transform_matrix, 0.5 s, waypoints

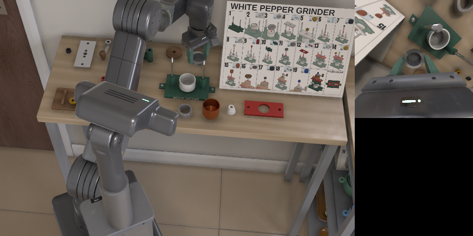R 449 -485 83, 1 -1 -100, -19 98 -1, 55. Base. Camera -630 86 1372, 54 -25 -80, -41 -91 1
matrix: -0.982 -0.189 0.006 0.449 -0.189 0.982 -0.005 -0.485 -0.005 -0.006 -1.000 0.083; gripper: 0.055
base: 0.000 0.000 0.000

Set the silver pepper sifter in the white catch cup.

matrix: -0.980 -0.198 -0.001 0.399 -0.198 0.980 -0.001 -0.425 0.001 -0.001 -1.000 0.083; gripper: 0.045
